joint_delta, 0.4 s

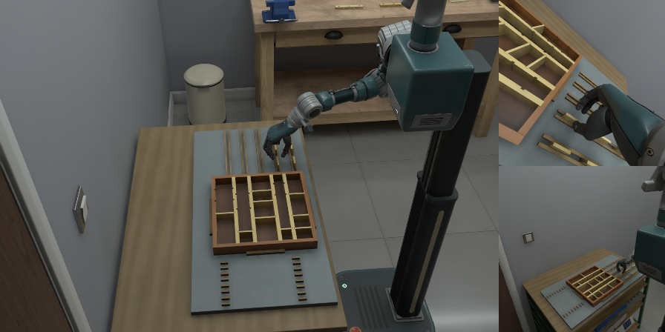R joints -16 36 -10 119 15 -58 27, 406 -226 899, 2 1 -100, 100 3 2, 21, tips 15 29 124, 24 65 125, 6 65 126, -10 40 66, -21 39 59. Torso joints 864. Base. Camera 574 1251 2147, -3 -75 -66, -100 6 -2

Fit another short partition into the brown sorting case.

R496488501493482499509501t500500500i500500500m500500500r500500500l500500500
